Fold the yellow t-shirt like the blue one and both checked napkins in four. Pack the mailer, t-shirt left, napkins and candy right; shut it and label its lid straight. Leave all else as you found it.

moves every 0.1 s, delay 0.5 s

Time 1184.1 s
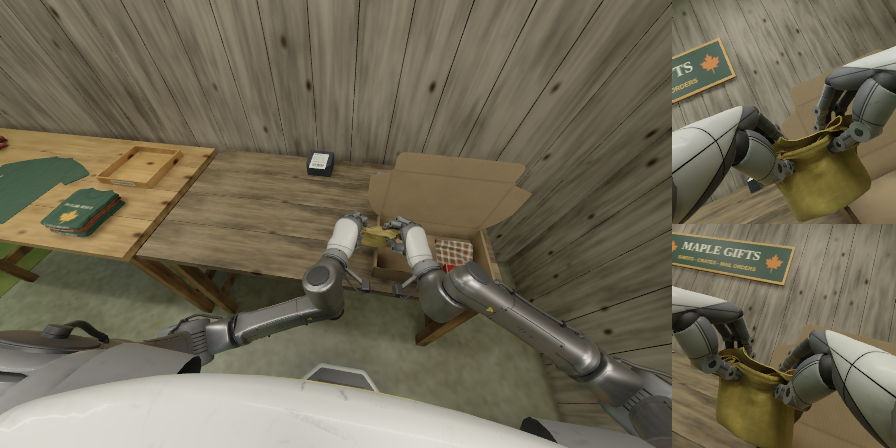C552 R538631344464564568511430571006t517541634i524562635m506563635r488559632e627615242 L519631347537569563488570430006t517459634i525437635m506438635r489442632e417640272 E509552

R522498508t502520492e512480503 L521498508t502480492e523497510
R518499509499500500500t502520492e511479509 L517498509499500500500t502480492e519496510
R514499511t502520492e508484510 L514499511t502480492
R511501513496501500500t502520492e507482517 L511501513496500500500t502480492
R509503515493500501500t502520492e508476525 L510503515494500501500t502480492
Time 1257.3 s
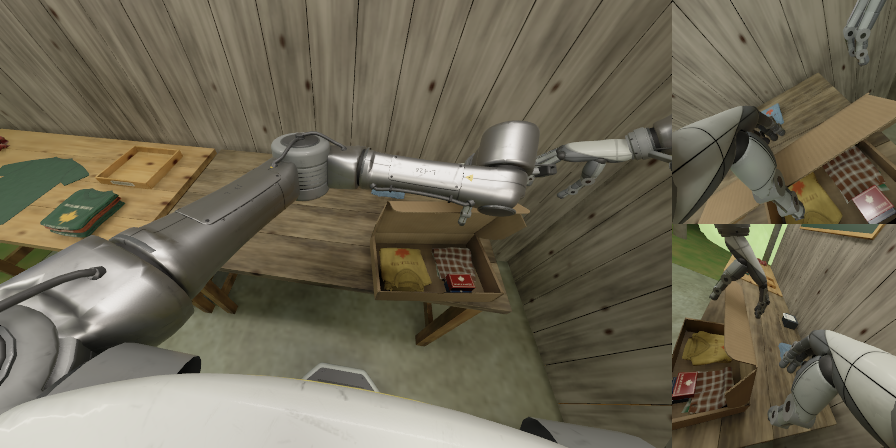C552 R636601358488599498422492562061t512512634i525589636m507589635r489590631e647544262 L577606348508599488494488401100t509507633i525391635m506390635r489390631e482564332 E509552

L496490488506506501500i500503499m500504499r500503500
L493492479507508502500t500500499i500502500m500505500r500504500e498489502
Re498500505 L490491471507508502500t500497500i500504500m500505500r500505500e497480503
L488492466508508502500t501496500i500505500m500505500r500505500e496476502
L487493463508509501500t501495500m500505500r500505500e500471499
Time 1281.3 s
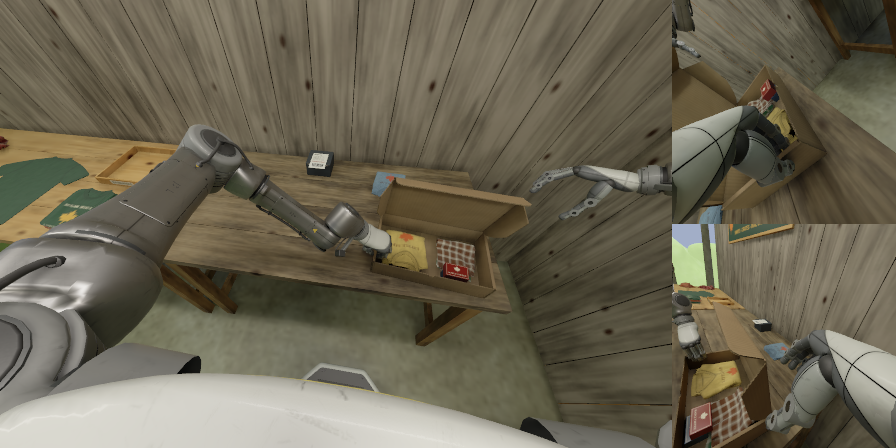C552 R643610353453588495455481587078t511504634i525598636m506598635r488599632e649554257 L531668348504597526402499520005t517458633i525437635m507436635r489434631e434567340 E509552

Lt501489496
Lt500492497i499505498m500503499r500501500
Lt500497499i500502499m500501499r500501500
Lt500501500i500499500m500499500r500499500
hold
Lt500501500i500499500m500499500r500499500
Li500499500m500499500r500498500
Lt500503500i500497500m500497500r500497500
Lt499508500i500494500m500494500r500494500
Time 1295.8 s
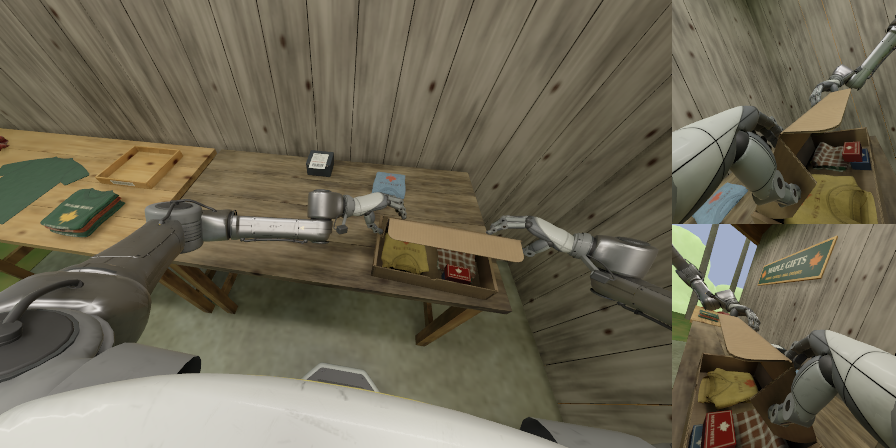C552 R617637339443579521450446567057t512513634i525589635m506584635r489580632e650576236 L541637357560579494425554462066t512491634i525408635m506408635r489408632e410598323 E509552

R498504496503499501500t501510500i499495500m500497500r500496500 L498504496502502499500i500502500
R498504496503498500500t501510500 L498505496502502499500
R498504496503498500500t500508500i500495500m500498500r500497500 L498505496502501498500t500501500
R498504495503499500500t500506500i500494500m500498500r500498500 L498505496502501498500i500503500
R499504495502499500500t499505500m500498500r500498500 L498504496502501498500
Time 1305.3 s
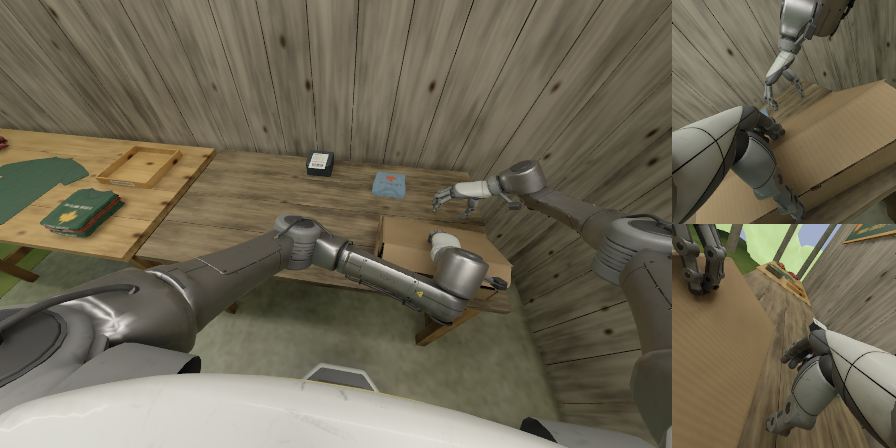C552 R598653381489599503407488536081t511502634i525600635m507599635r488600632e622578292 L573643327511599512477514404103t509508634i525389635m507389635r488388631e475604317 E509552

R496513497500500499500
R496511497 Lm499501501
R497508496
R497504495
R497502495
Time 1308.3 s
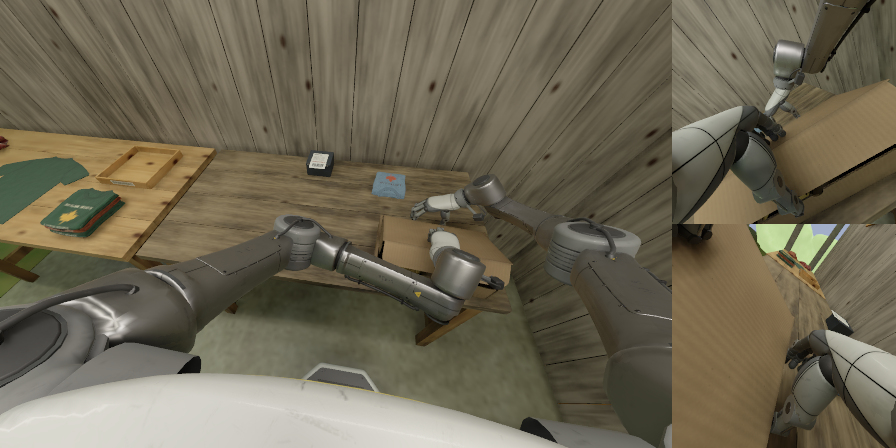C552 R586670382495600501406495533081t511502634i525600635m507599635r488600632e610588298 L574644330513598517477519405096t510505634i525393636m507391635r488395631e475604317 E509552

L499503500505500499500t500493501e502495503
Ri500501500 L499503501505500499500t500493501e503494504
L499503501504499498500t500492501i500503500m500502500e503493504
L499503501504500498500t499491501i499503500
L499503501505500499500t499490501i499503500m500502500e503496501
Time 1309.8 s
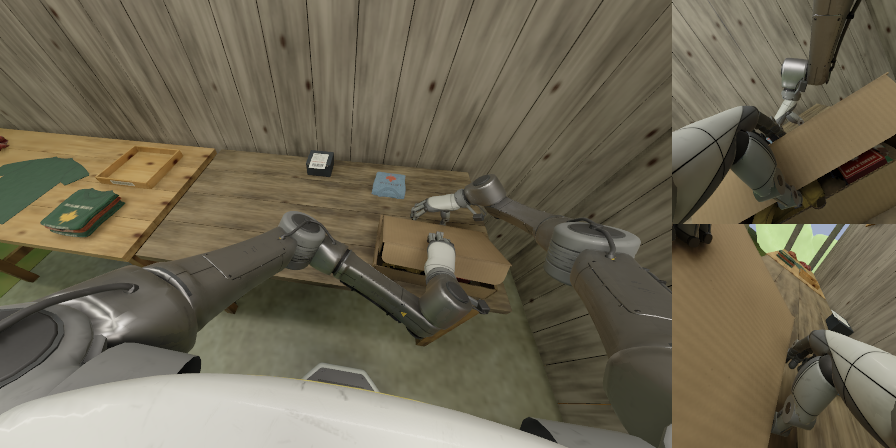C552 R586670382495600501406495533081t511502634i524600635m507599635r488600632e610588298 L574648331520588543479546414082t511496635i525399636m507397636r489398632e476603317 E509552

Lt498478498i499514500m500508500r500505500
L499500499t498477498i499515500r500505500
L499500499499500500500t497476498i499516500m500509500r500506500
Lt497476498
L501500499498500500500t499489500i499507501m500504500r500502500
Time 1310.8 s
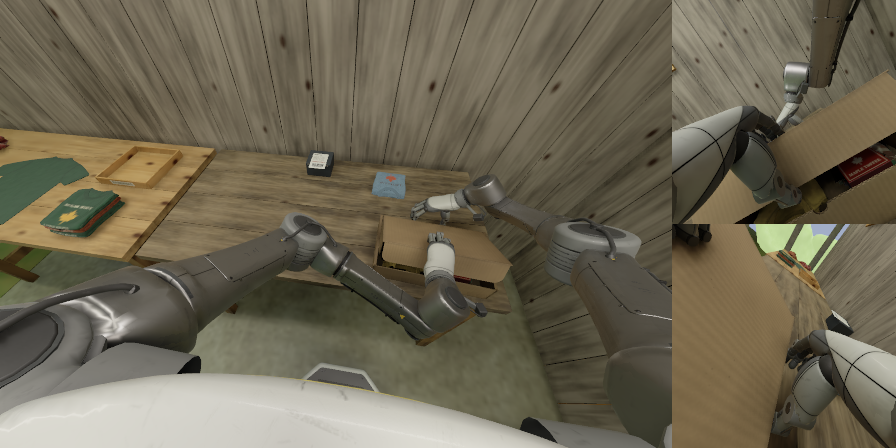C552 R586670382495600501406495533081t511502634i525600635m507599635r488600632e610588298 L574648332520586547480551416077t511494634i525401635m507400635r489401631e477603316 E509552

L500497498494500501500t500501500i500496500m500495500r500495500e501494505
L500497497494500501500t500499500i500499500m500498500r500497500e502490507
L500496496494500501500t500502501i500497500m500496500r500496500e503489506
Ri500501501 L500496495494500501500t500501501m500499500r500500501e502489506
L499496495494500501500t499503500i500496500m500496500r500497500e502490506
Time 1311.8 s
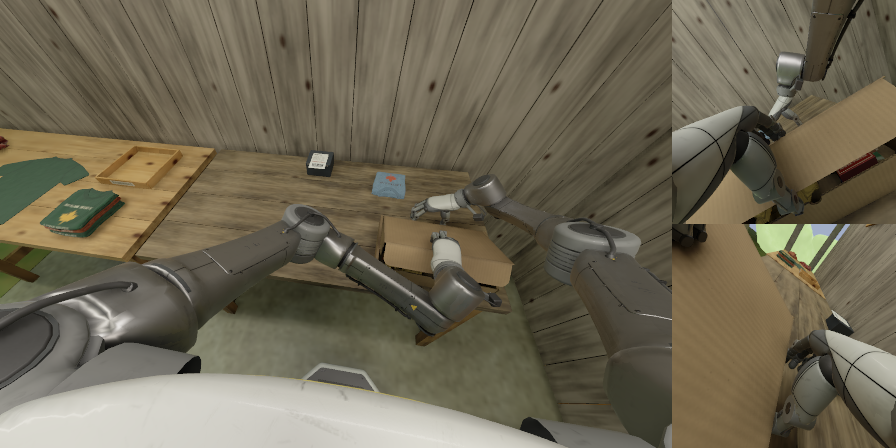C552 R586670382495600501406495533082t511502634i525601636m507599635r488600632e610588298 L576647329517594531479534408096t510504634i525393635m507391635r489393631e479599319 E509552

Rt501515500i499496500m500496500 L500495497494501502500t500501500i500500501m500501500e501491505
Rt501524499i499490501m500493500 L500495498494500501500t500499500i500502501r500501500e500495503
Rt499494499i500500499m500502500 L500495499494500501500t500496501i500504501m500502501r500504500e499496502
Rt497484499 L499496500494500501500t500491502i500506502m500503501r500505500
Rt497484499 L499496500495500501500t500493501
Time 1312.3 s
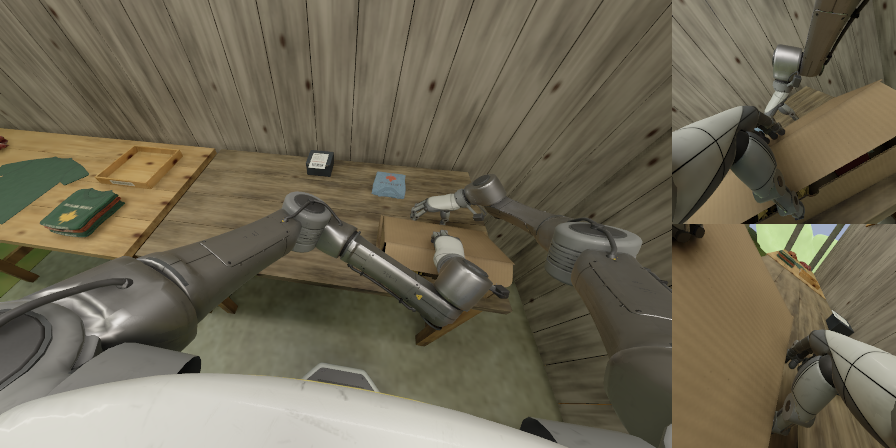C552 R586670382495600501406495533082t511502634i525600636m507599635r488600632e611588298 L576645327514597519479522405103t509507634i525390635m507387635r489390631e480593322 E509552

Rt499495499 L499496500496500501500t500495501
L499496501496500501500t499497500m500503500
Rt500501500 L499496502495500501500t499497500m500502500r500502501
L499497503495500501500t499498500
L499497502496500501500t499498500r500501500
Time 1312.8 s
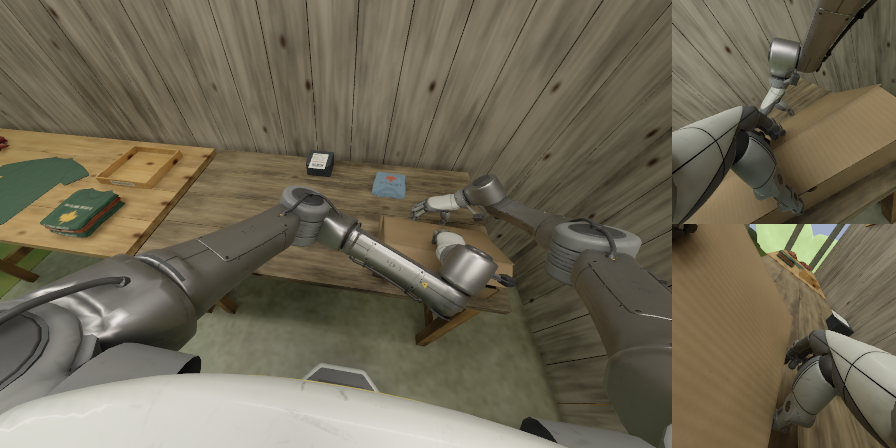C552 R586670382495600501406495533079t511503634i525599635m507599635r488600632e610588298 L576643327511599509478511403097t510503635i525391636m507388636r489393631e479590324 E509552

L499498502497500501500t499499500i500502500
L499499502498500500500t499498500i500503500m500501500
Lt499496500i500503500m500502500r500501500
Lt499495500i500504500m500502500
Lt499494500i499505500m500503500r500502500
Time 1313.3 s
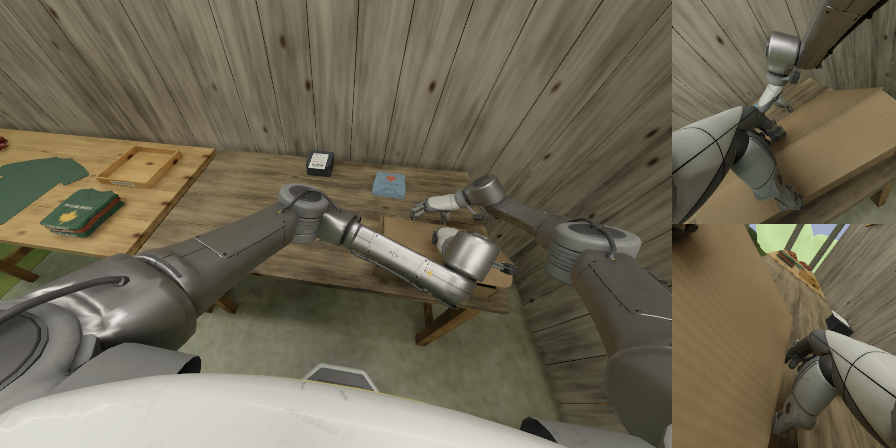C552 R586670382495600501406495533081t511502634i525600635m507600635r488600632e610588298 L576641328509600500478502403091t510500635i525394637m507390636r489395632e479589324 E509552

L499499499t499494500i499506500m500503500
Lt499493500i499507500m500504500r500502500
L499499499t499491500i500508501m500504500r500502500
L499499501t499490499i500508500m500505500r500502500
L499499503t499490499i500508500m500505500r500502500
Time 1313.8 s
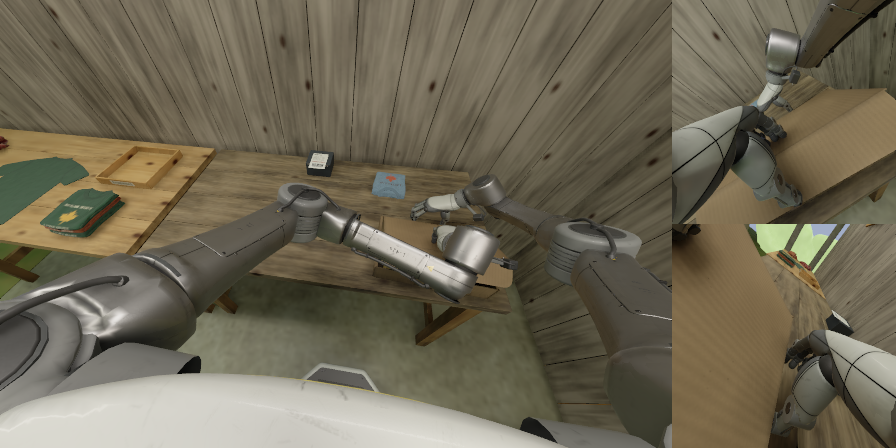C552 R586670382495600501406495533081t511502634i525600635m507600635r488600632e610588298 L576641329509600498478500403083t511494635i525397636m507393636r489397631e479589325 E509552

L499499504t499489499i500510500m500506500r500503500
L499499503499500500500t500486497i499512499m500509499r500503500
L499499502t500486497i499512499m500509499r500503500
L499499501t500490498i500510499m500509500
L499499501500500501500t499498499i500506499m500506500
Lt499501500i500502499m500503500r500501500
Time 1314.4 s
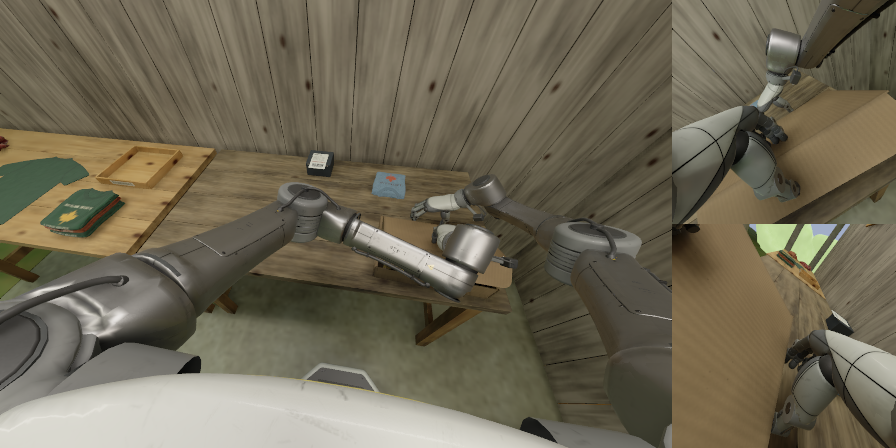C552 R586670382495600501406495533081t511502634i525600635m507600635r488600632e610588298 L576641330509600498478500402067t513485635i525405636m507399636r489400631e479588325 E509552

Lt499499500i500502500m500504500
Lt499500500
Lt499501500i500500501
hold
hold
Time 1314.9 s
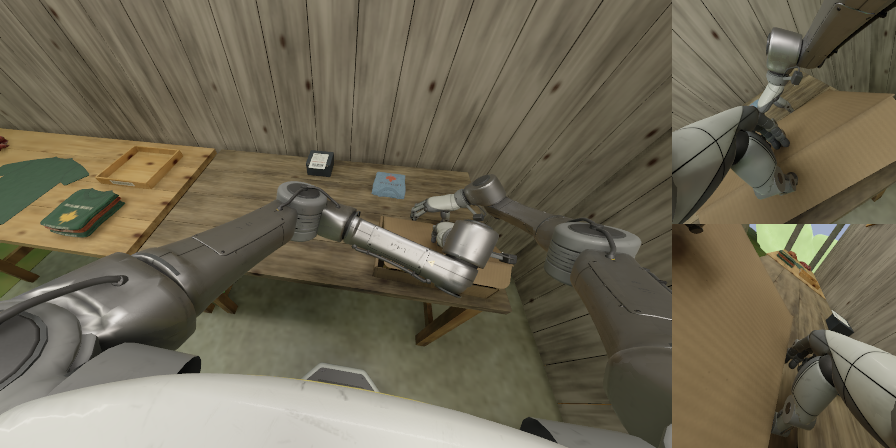C552 R586670382495600501406495533081t511502634i525600635m507600635r488600632e610588298 L577641331508600497478499403045t514476633i524418635m507411635r489404631e479588325 E509552

Lt500501501
hold
hold
Lt500501500m500501500
hold
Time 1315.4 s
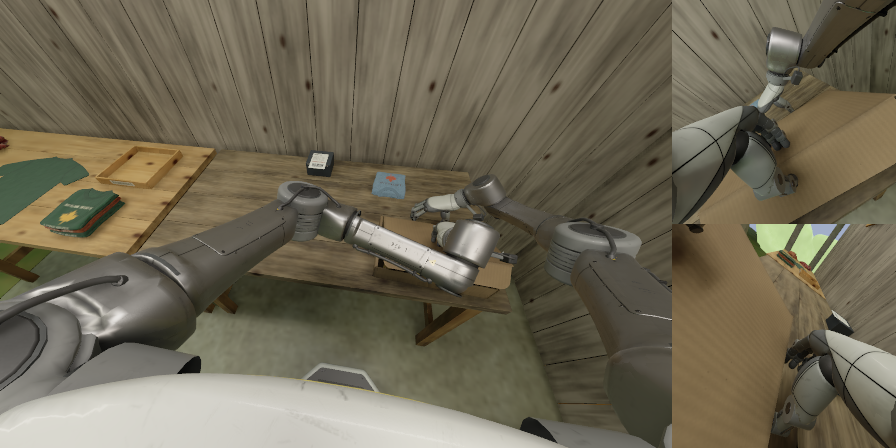C552 R586670382495600501406495533081t511502634i525600635m507600635r488600632e610588298 L576641331508600497478499403045t514478633i524419636m507413635r489404631e479588325 E509552

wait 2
L499501500t500501500i500499500
L499502500t499505500i500495500m500498500
L499502500t498510500i500490500m500493500
L499501500500500499500t500503500i500498500m500501500r500510500
L499501499t499503500i500498500m500499500r500507500
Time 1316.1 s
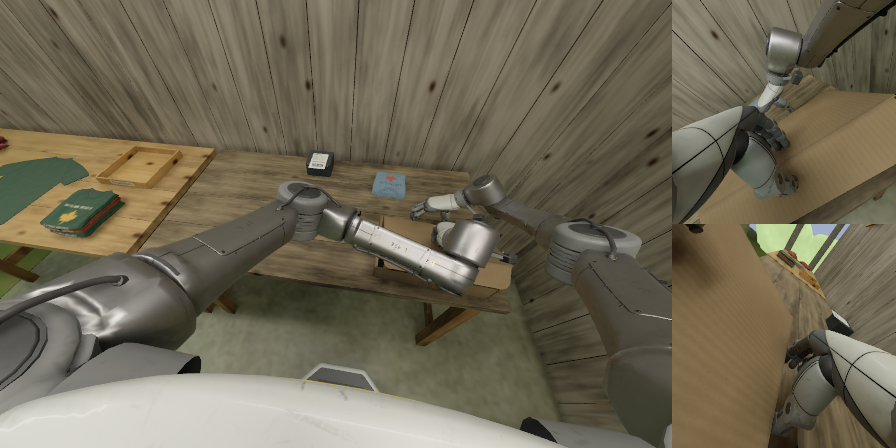C552 R586670382495600501406495533081t511502634i525600635m507600635r488600632e610588298 L576641331508600497478499403046t514479634i524419636m507414635r489404631e479588325 E509552

L499500499t499505500i500497500m500497500r500501500
Lt498510500i500492500m500493500r500493500
Lm500493500
Lt499503500
hold
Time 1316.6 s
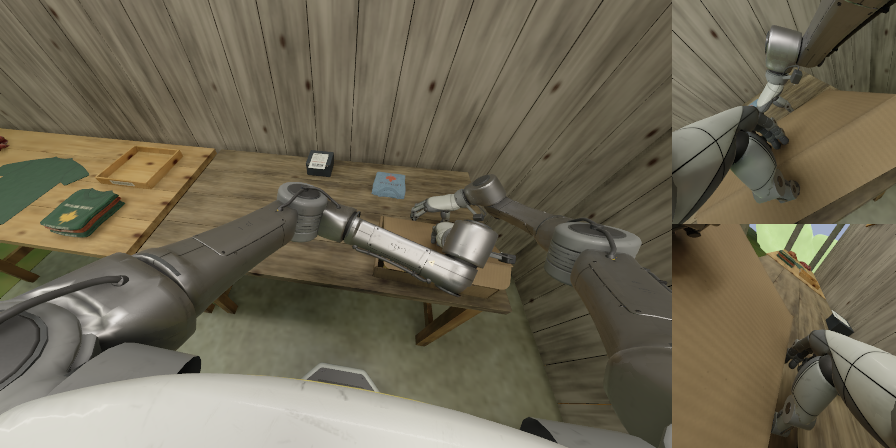C552 R586670382495600501406495533081t511502634i525600635m507600635r488600632e610588298 L577642332508600497478499403058t513486634i524413636m507411635r489410631e479588325 E509552

Lt500498500i500499500
Lt500493500i500502500m500502500
Lt501487500i500506500m500504500
L499500499t501485500i500507500m500505500
L499501500501500500500t500490500
L500502500503500499500t500495500m500506500r500509500
L500503500504500499500r500510500
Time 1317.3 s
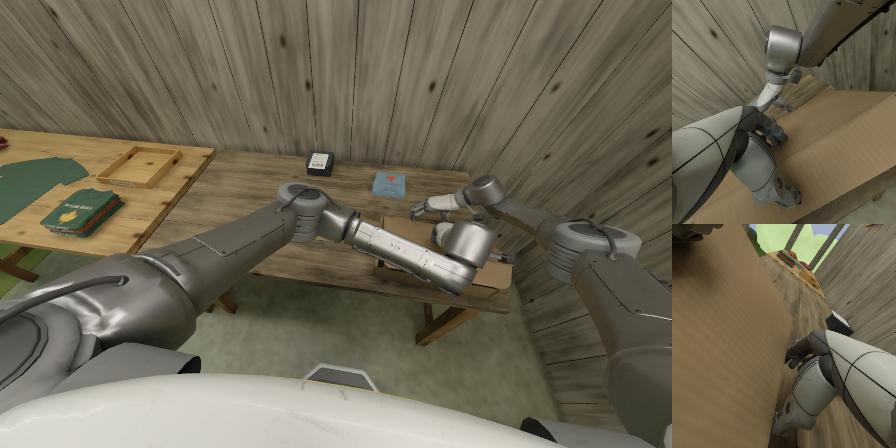C552 R586670382495600501406495533081t511502634i525600635m507600635r488600632e610588298 L577642332508600497478499403074t511495634i524405636m507403635r489405631e479588325 E509552

L500503500503500499500t500497500
L500503501503500499500t500498500i500499500
L500503501504500499500t500498500
L499504501504500499500t500498500
L499504501504500499500i500499500
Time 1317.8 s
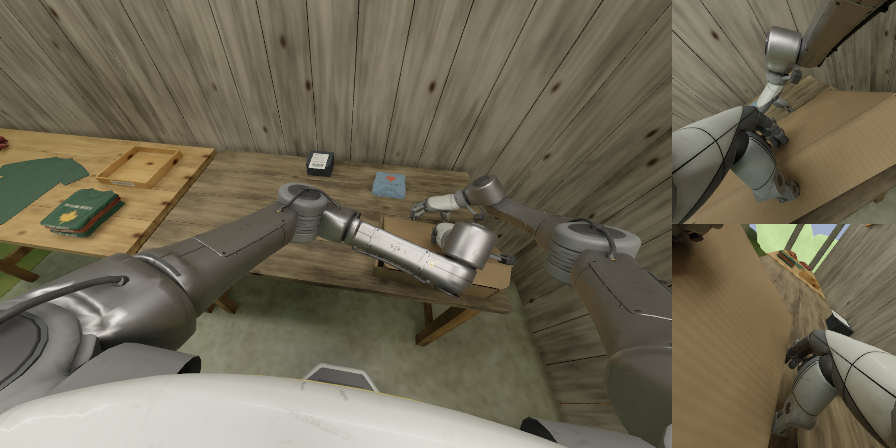C552 R586670382495600501406495533081t511502634i525600635m507600635r488600632e610588298 L577642332509600499478501403061t512487634i524411636m507407635r489407631e479589325 E509552

L500504502504500499500t500502499i500495499m500495500r500491500
L500503502504500499500t499504499i500494499m500494500r500490500
L499502502
Li500498500
hold
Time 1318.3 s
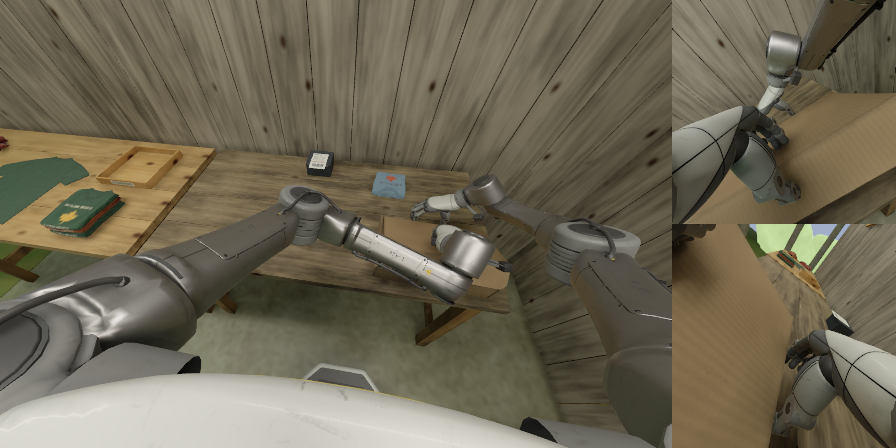C552 R586670382495600501406495533081t511502634i525600635m507600635r488600632e610588298 L577644332510599505477507403063t512490634i524411636m507411635r489414631e479590324 E509552

L499499499t500498500
L499499499500500500500
Lt500497501
hold
Rt500499500 Lt501496501
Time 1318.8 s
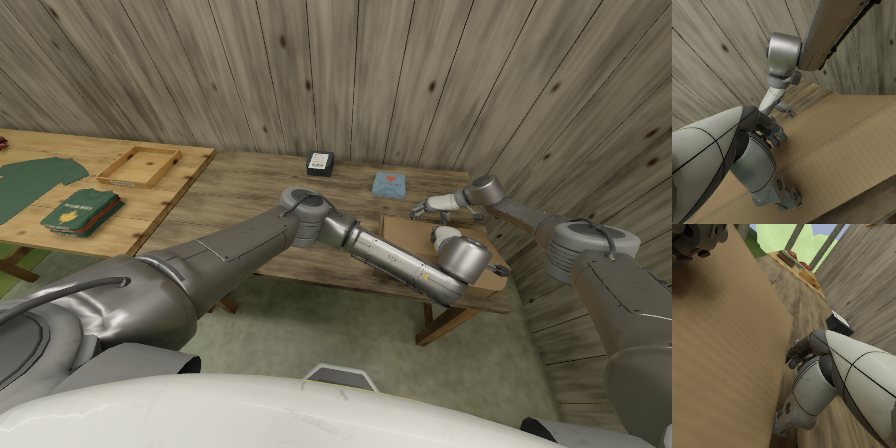C552 R586670382495600501406495533081t511502634i525600635m507600635r488600632e610588298 L578645333511599509478511403075t511496633i525405635m507405635r489405631e479591324 E509552

Rt500499500
Rt500499501 Lt501496500
Rt500500501 L499500501t501495500
L499501501501500499500
L499502502502500499500
L499502502t501494500
Rt500502500 L499502503502500500500
L499502503t501493500
L499503503t501492501
L499503504502500499500t501491501
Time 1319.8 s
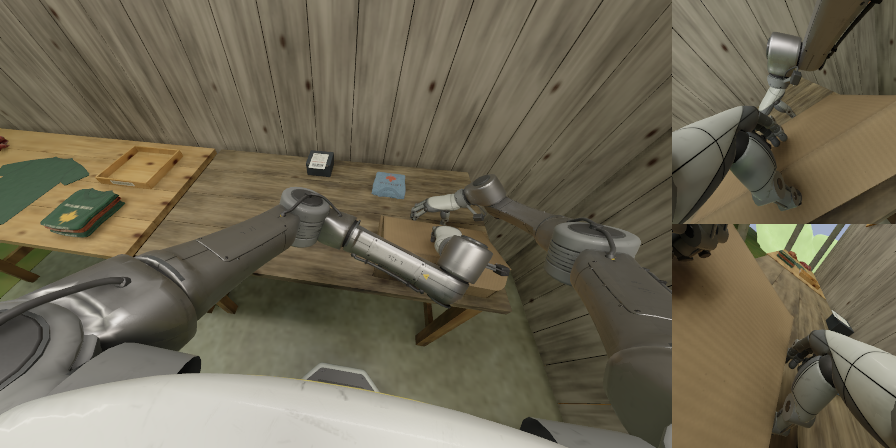C552 R586670382495600501406495533083t510501634i525600635m507600635r488600632e610588298 L578645334511599509478511403075t511496634i525405635m507405635r489405631e479591324 E509552

Rt500501499 L500503505
L500503505t502489501
L499503504
Ri501500501 L499502503t502487500
L499502503502500500500
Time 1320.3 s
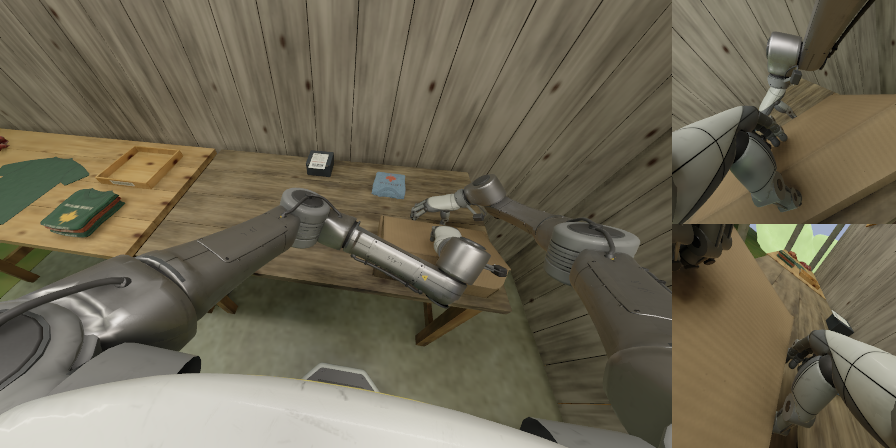C552 R586670382495600501406495533082t511502634i525600635m507600635r488600632e610588298 L578646335511599511478513403075t511496633i525405635m507405635r489405631e479591323 E509552

L499502503t502486500
Lt502486501
Ri501499500 Lt502486501
Rt500499501 Lt502486501
Lt502486500
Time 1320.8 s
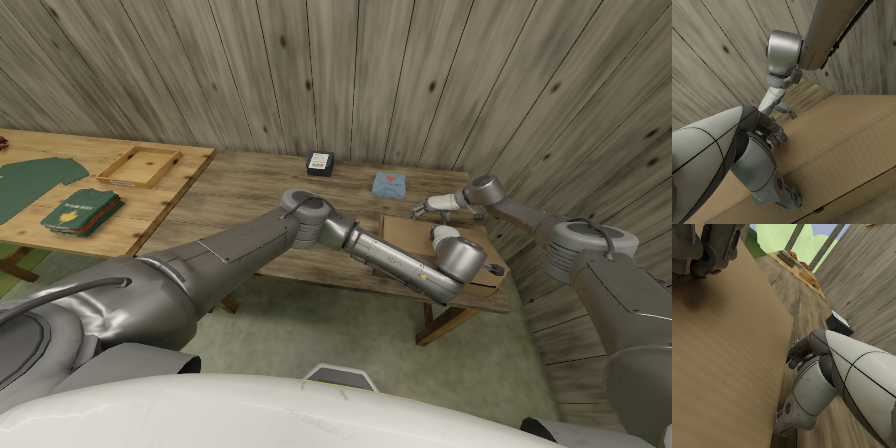C552 R586670382495600501406495533081t511503633i524600635m507600635r488600632e610588299 L578648337512599512478514404076t511497634i525405635m507405635r489404631e479592323 E509552

Lt502485500
hold
L500501503
Lt502485500
Ri502499499 L499501503500500499500
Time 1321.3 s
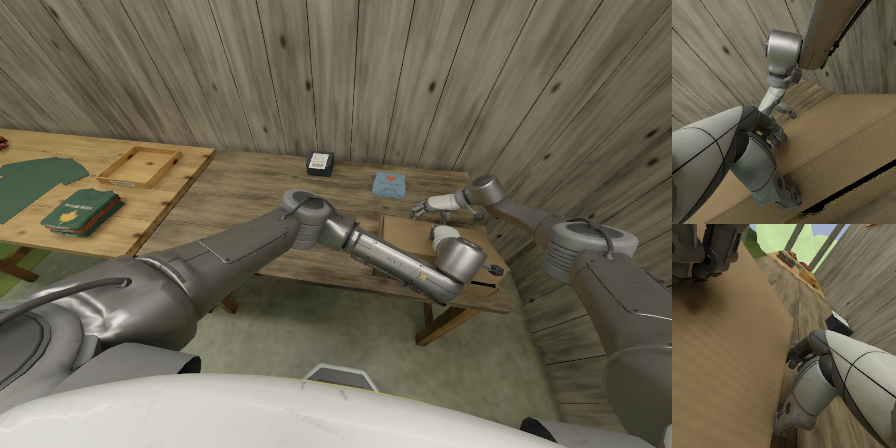C552 R586670383495600501406495533081t511502634i524600636m507600635r488600632e610588299 L578648337512599513478515404074t511495634i525405635m507405635r489405631e479592323 E509552

L499502503
Rt500502499 L500503503500499500500
L500504503
L499504502t503484500e502495502
L499504501e502492503
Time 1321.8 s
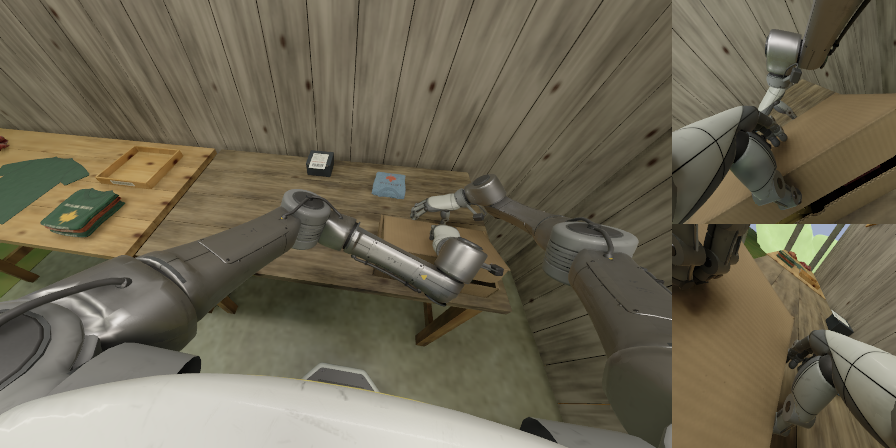C552 R586670383495600501406495533083t510501634i524600636m507600635r488600632e610588299 L579648337512599513477515404073t511495634i525405635m507405635r489404631e480592323 E509552

L499504501503500499500e503493502
Ri501501500 L499505500504500499500e504496500
Ri501501501 L498506500504500499500e503500499
Rt500499501 L498506499505500499500t503483500
Ri501501501 L498506499505500498500
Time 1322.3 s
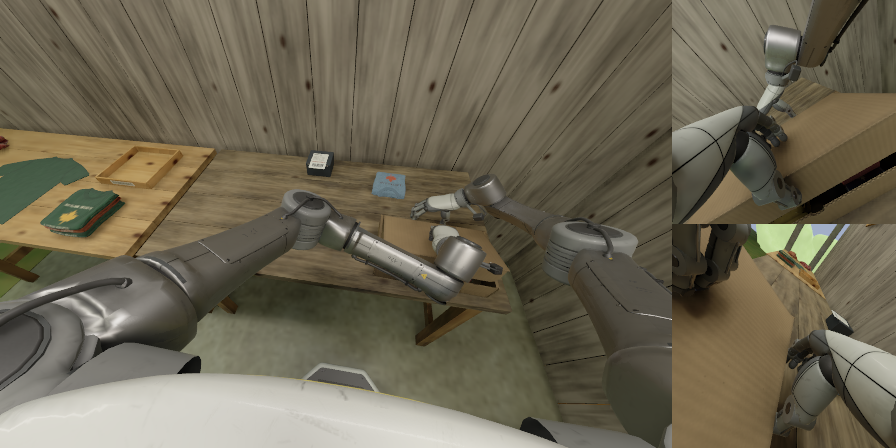C552 R586670383495600501406495533080t511503633i525599635m507600635r488600632e610588299 L579650338511599511478513403073t511494634i525405635m507405635r489404631e480591323 E509552

L498506499505500498500
L498506500505499499500
L499506500504499499500
L499506500504500499500
L498505500504500499500e499510494
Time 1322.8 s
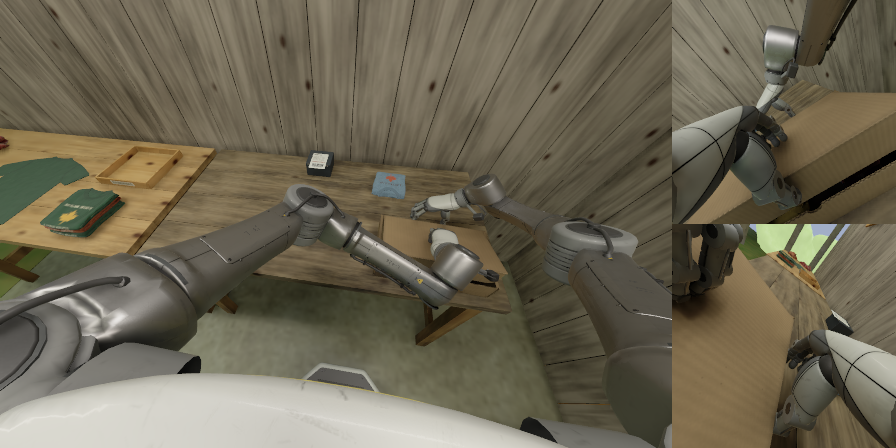C552 R586670383495600501406495533081t511503634i525600636m507600635r488600632e610588299 L579652337513598516478519404073t511494634i525405635m507405635r489404631e481590323 E509552

Ri502499499 L498504499504499499500t502485499
L498504499504499499500
Rt500502499i502499499 L499503500503500499500
L499503501502500499500t502488500
L499502501502500499500t502489500
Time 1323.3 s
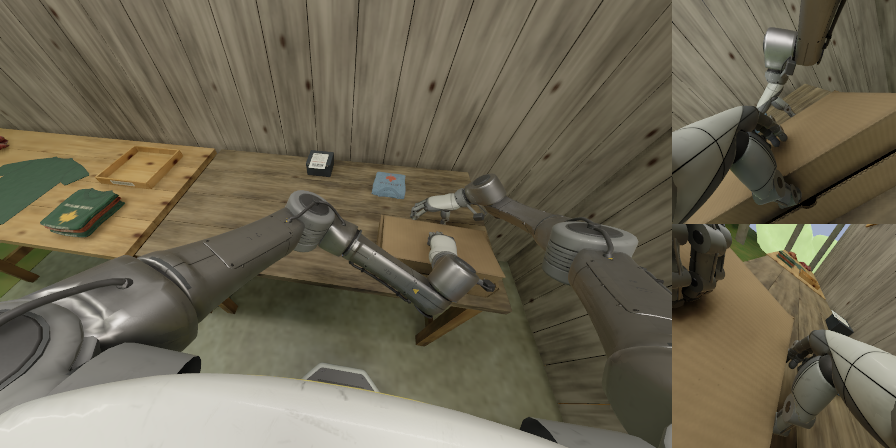C552 R586670383495600501406495533083t510501634i525601636m507600635r488600632e610588299 L578655336514596522478525406072t511493634i525405635m507405635r489404631e481592322 E509552

Lt502490500
hold
Lt501491500
Rt500499501i501502501 Lr500499500
L498499501500499500500t501493501i500499500m500499500
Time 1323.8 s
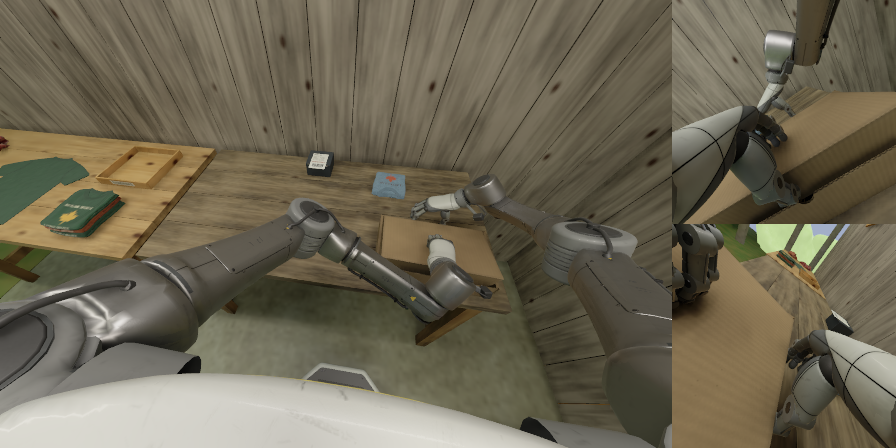C552 R586670383495600501406495533080t511503633i525599635m507600635r488600632e610588299 L578657335515595526478529407069t512490634i525405635m507405635r489404631e481596320 E509552

L498499500499499500500
L498500499498500500500t501494501i500498500m500498500r500498500
L497500499498500501500
Ri501499500 L497499498497500501500t501495500i500498500m500498500r500498500
L497499497496500501500t501497500m500498500r500498500
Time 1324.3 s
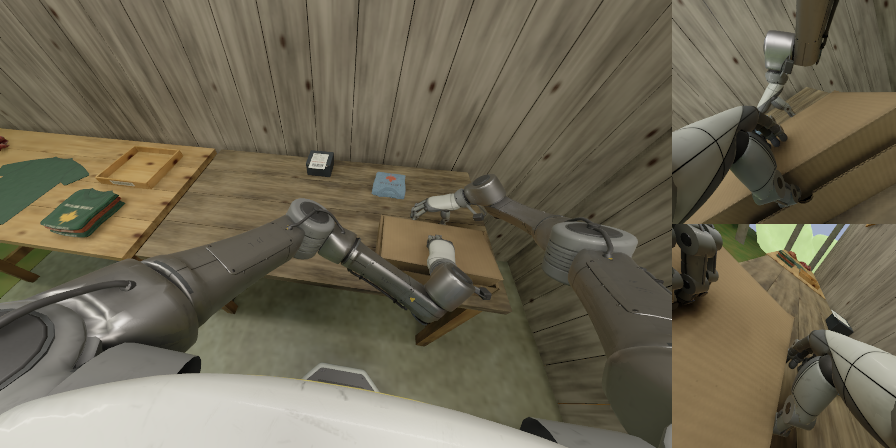C552 R586670383495600501406495533081t511502634i525600635m507600635r488600632e610588299 L578657335515595527478530407070t512491634i525405635m507405635r489404631e481596319 E509552

L497498496495500501500t500498500i500498500m499498500
L497497495494500501500t500501500
L498497494494500501500t499505500m499499501r500498500
L498497493494500501500t499506499m500501500r500499500e501496502
Ri500499499 L498498493494500501500t499506499i500499500m500502500r500499500e502493504
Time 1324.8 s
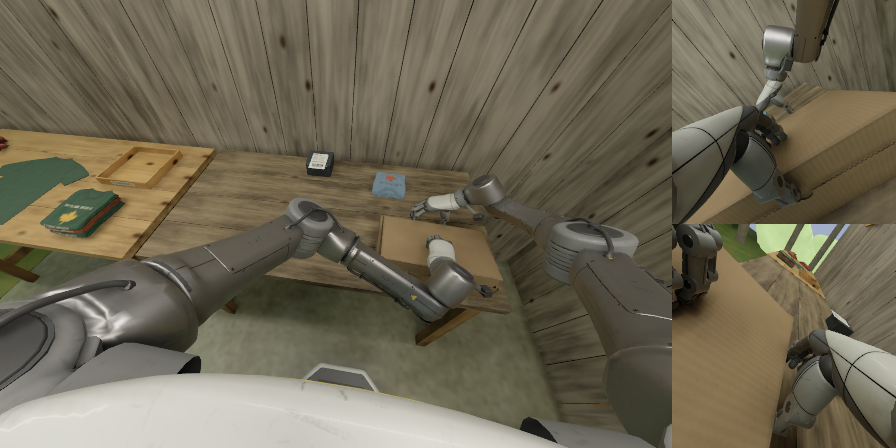C552 R586670382495600501406495533082t511502634i525601636m507600635r488600632e610588298 L577657334514597522478525405074t512492634i525402635m507401635r489402631e480596320 E509552

L498500493494500501500t499505499i500498500r500499500e502493504
Ri499500500 L498501493495500502500m500505501
L498501494495500501500t500502500m500506501r500498500
L498501494495500501500m500507501e501496502
L498502495496500501500r500499500e502492503
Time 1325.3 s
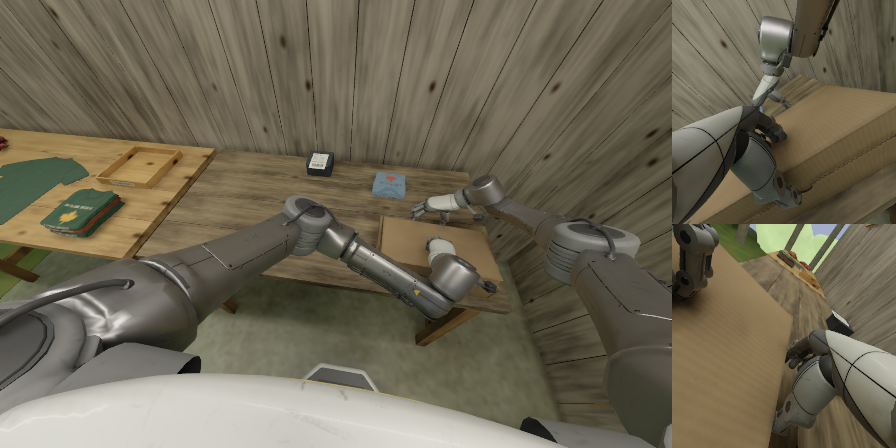C552 R586670382495600501406495533082t511502634i526600636m507600635r488600632e610588298 L577656331512599512478514403082t511496634i525401635m506395635r489399631e479595321 E509552

L498502497496500501500m499507500e503491503
L498502497496500501500e502493503
L498502497497500500500e502498501
L499502498497499500500e501500500
L499502498497500501500m500504500
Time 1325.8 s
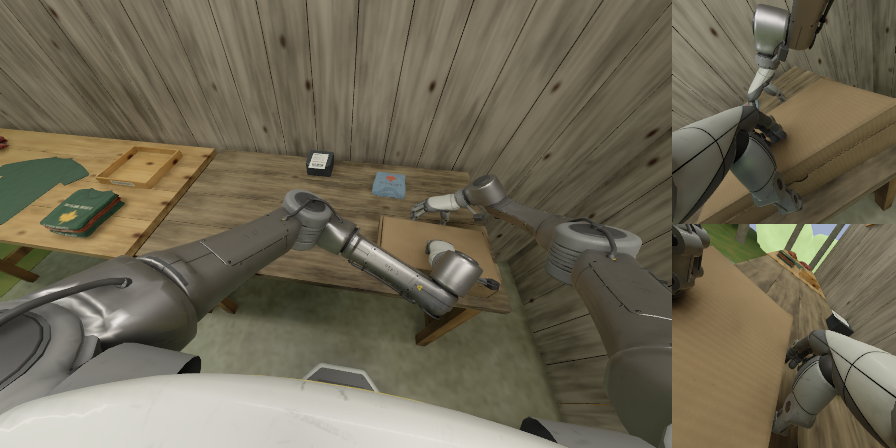C552 R586670382495600501406495533081t511502634i525600635m507600635r488600632e611588298 L576656328509599503478506403086t510500633i525399635m507396636r489397631e480592322 E509552

L499503498497500501500
L499502499
L499502499m500502500
L499501499499500500500m501502501
Lm501501501
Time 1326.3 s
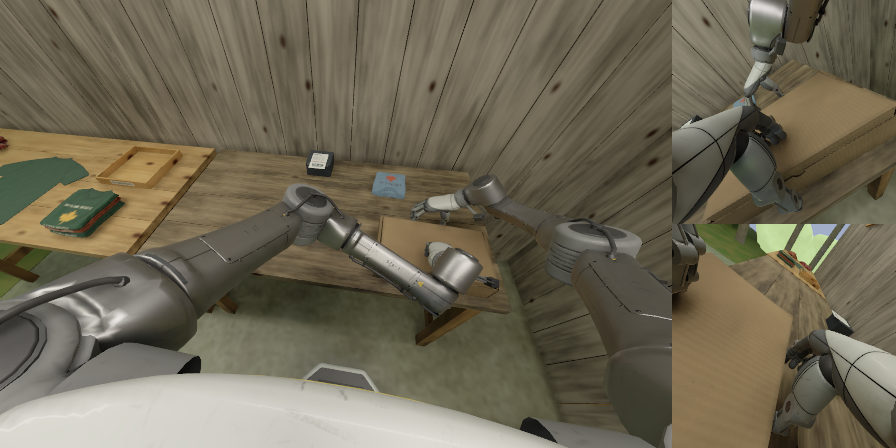C552 R586670382495600501406495533081t511502634i525600635m507600635r488600632e611588298 L576658327508600498478500402085t510500633i525399635m506399635r489397631e480589324 E509552

hold
hold
L499500499m500500501
L499501499m500499500
L499503499
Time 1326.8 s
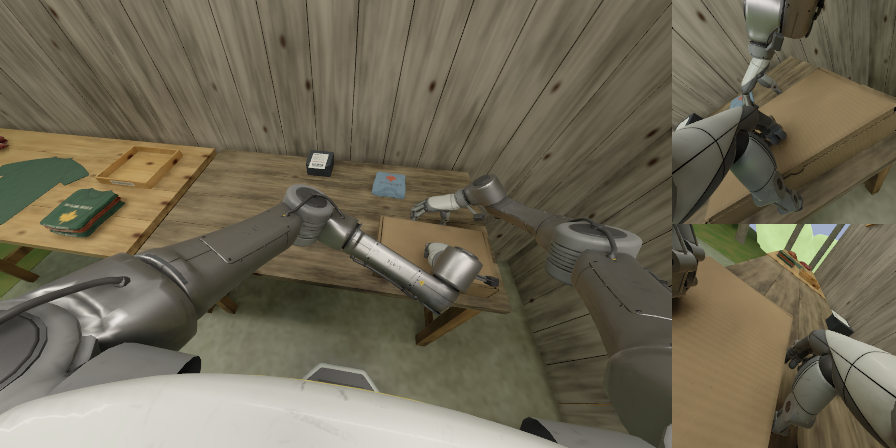C552 R586670382495600501406495533081t511502634i525600635m507600635r488600632e611588298 L576659327507600496478498402084t510500633i525399635m506400635r489397631e481589323 E509552

L499503499
L499503499m501498500
L499503499
L499503499
L499503500
L499504500m500498500
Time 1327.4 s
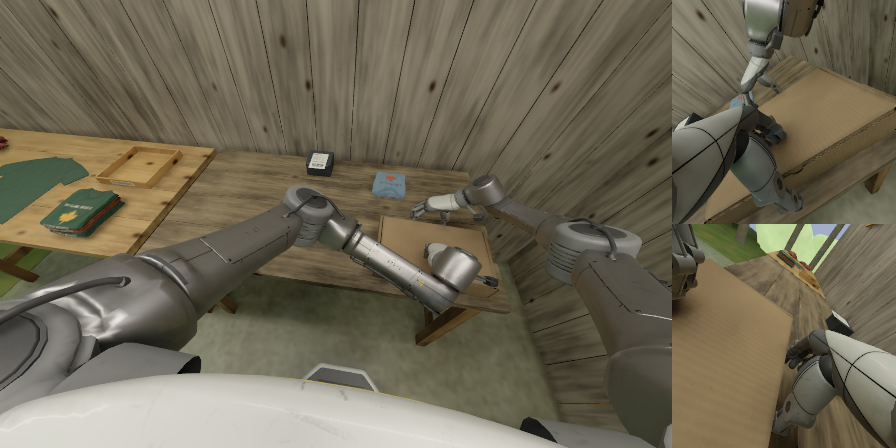C552 R586670382495600501406495533081t511502634i525600635m507600635r488600632e611588298 L576659327507600496478498402085t510500633i525399635m506400635r489397631e481590323 E509552

L498503500m500498500
L498503499m500498501
L499504500m500498501
L499505500
hold
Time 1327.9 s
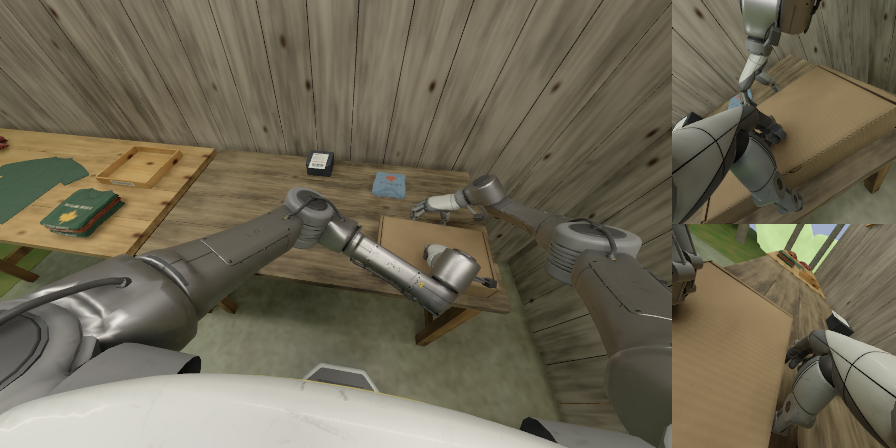C552 R586670382495600501406495533081t511502634i525600635m507600635r488600632e611588298 L576661327507600496478497402085t510500633i525399635m507399635r489397631e481591323 E509552

L499499500500500500500m500497502
Rt500500499 L499499500499500500500
Lm500497501
hold
hold
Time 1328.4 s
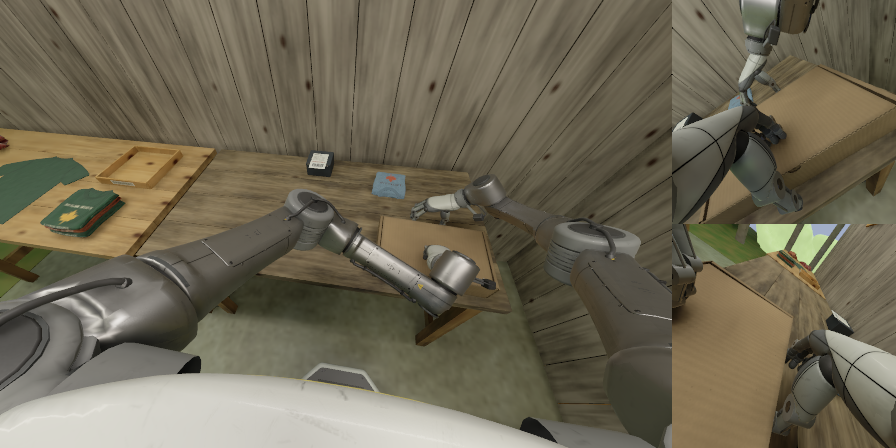C552 R586670382495600501406495533081t511502634i525600635m507600635r488600632e611588299 L576662327508600497478499402085t510500633i525399635m507399634r489397631e481591323 E509552

hold
R499497501 L498498500498500500500
R499494502 L498496500
R499491503 L498493500
R500488502 L499491499m500501499
R500483500 L499490499m500502499
